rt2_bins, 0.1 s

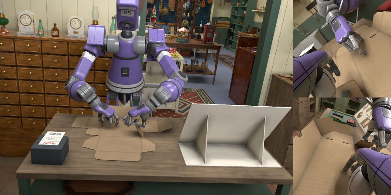R 476 -69 12, -26 8 -96, 31 95 0, 42, tips 16 8 119, 15 87 120, 6 43 74, -10 40 66. L 574 60 40, 1 -12 -99, -7 99 -12, 25, tips 17 -19 106, 16 -74 108, 6 -44 75, -10 -40 66. Base. Camera 1776 22 630, -94 7 -33, 5 100 7

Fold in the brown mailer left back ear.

0 128 128 128 128 128 128 144 128 128 128 128 128 128 128 128 128 128 128 128 128 137 130 128 128 128 190 128 128 128 128 128 128 128 128 128 128 128 128 128 128 128
